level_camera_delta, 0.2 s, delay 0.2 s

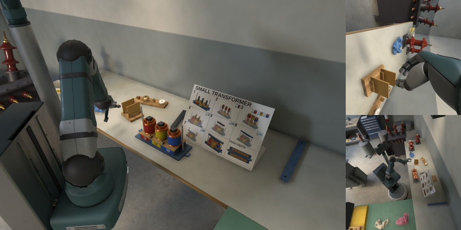R -347 665 1078, 46 62 64, -81 0 58, 23, tips 15 28 124, 21 65 126, 4 66 126. Base. Camera 814, -2 57 82, 100 4 0

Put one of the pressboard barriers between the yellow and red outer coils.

R524529529500505500501t500500500i500500500m500499500 B500500500
